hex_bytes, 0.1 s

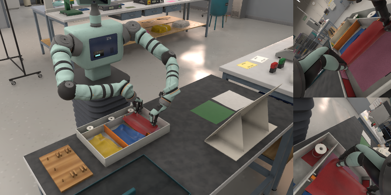R -61 784 1205, -6 100 -4, 77 8 64, 0, tips 13 35 106, 18 47 106, 3 44 107. L 37 784 1085, -6 100 -5, 77 8 63, 0, tips 12 -34 106, 14 -45 106, 4 -41 105. Base. Camera 856, 0 50 87, 100 0 0

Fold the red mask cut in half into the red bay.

7FE82081C800800800FFF8008008008008008008008008007FE81D816800800800FFF800800800800800800800800800800800800
